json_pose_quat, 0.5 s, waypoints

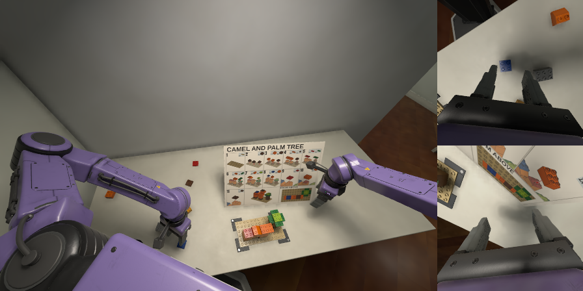R 540 -250 881, 0 0 -100, 97 -25 0, 80. L 205 225 855, -26 4 -97, 17 99 -1, 49. Base. Camera 123 27 1537, 61 23 -76, 35 -93 0
{"right": {"position": [0.540, -0.250, 0.881], "rotation": [0.000, -0.790, -0.612, 0.002], "gripper": 0.080}, "left": {"position": [0.205, 0.225, 0.855], "rotation": [0.130, -0.086, -0.988, -0.008], "gripper": 0.049}, "base": [0.000, 0.000, 0.000]}

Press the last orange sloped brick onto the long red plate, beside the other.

{"right": {"rotation": [0.000, -0.790, -0.613, 0.002]}, "left": {"position": [0.087, 0.339, 0.817], "rotation": [0.249, 0.140, -0.958, 0.037]}}
